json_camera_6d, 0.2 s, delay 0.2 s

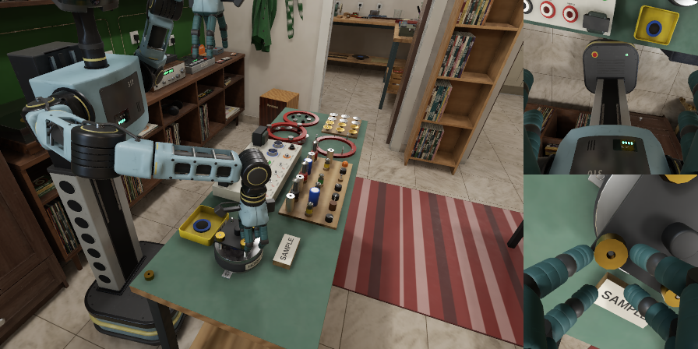R -24 169 779, -3 83 56, -25 -54 80, 26, tips 18 -20 131, 19 22 131, -19 19 131, -19 -19 131. L -134 -337 800, -3 83 56, -19 55 -82, 112, tips 19 66 131, 19 -66 131, -19 -66 131, -19 66 131. Base. Camera 680, 3 -83 -56
{"right": {"position": [-0.024, 0.169, 0.779], "rotation": [-0.967, 0.117, -0.225, -0.252, -0.543, 0.801], "gripper": 0.026, "thumb": [0.018, -0.020, 0.131], "index": [0.019, 0.022, 0.131], "middle": [-0.019, 0.019, 0.131], "ring": [-0.019, -0.019, 0.131]}, "left": {"position": [-0.134, -0.337, 0.800], "rotation": [0.981, 0.130, -0.144, -0.192, 0.545, -0.816], "gripper": 0.112, "thumb": [0.019, 0.066, 0.131], "index": [0.019, -0.066, 0.131], "middle": [-0.019, -0.066, 0.131], "ring": [-0.019, 0.066, 0.131]}, "base": [0.000, 0.000, 0.000]}

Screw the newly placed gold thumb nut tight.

{"right": {"position": [-0.030, 0.164, 0.786], "rotation": [-0.662, 0.402, -0.633, -0.749, -0.387, 0.538], "gripper": 0.005, "thumb": [0.018, -0.011, 0.129], "index": [0.019, 0.008, 0.127], "middle": [-0.019, 0.005, 0.127], "ring": [-0.019, -0.005, 0.127]}, "left": {"position": [-0.134, -0.337, 0.800], "rotation": [0.981, 0.129, -0.144, -0.192, 0.545, -0.816], "gripper": 0.112, "thumb": [0.019, 0.066, 0.131], "index": [0.019, -0.066, 0.131], "middle": [-0.019, -0.066, 0.131], "ring": [-0.019, 0.066, 0.131]}, "base": [0.000, 0.000, 0.000]}
